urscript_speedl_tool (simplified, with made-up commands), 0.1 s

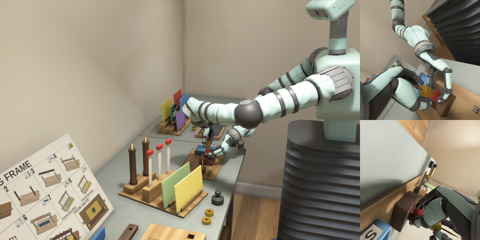R 128 646 1385, -88 46 9, -11 -1 -99, 19, tips 10 20 106, 16 51 105, 3 52 107. L 118 594 1390, 1 100 1, -54 1 -84, 34, tips 12 -16 104, 18 -63 105, 3 -62 105. Base. Camera 695, 0 33 94, 100 0 0

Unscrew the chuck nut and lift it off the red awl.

right: speedl(in_tool([0.000, 0.000, 0.000, 0.00, 0.00, 0.00]), a=5)
right: rq_move(241)
right: set_thumb([0.000, 0.000, 0.000])
right: set_index([0.000, 0.000, 0.000])
right: set_middle([0.000, 0.000, 0.000])
left: speedl(in_tool([-0.004, -0.003, -0.005, -0.02, -0.03, 1.98]), a=5)
left: rq_move(145)
left: set_thumb([0.000, 0.000, 0.000])
left: set_index([0.000, 0.000, 0.000])
left: set_middle([0.000, 0.000, 0.000])
set_base([0.000, 0.000, 0.00])
